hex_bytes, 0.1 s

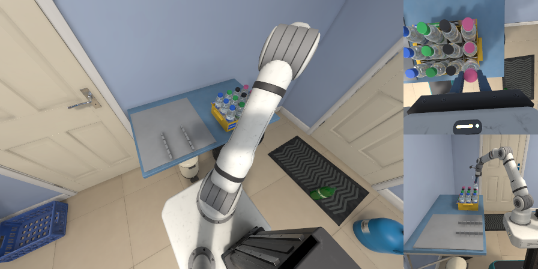R 354 457 672, -9 98 20, 89 0 45, 30. Base. Camera 692, 0 80 60, 100 0 0

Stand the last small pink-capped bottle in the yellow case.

7DA8018A8800800800D54800800800
